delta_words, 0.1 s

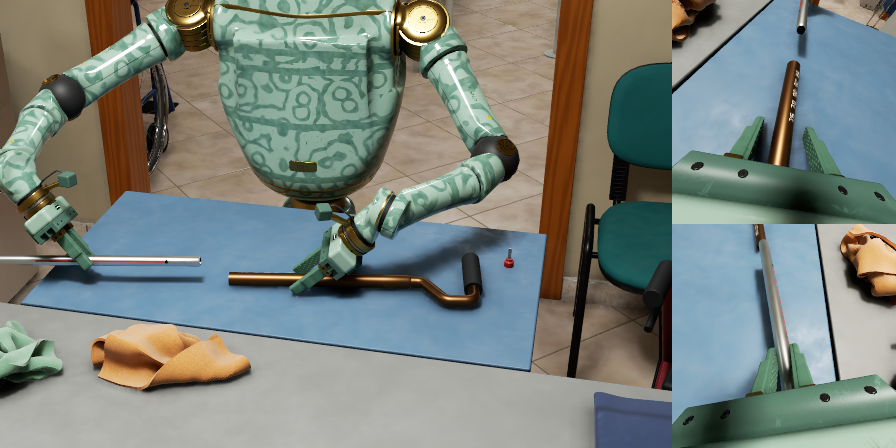R -461 933 1603, 62 76 -21, -5 -23 -97, 18. L -75 964 1584, -75 65 5, 6 -1 100, 55. Base. Camera 1780, 0 47 88, 100 1 0

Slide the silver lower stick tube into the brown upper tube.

R up 1 tipaway 0 close 18 L away 1 close 40 B500500500
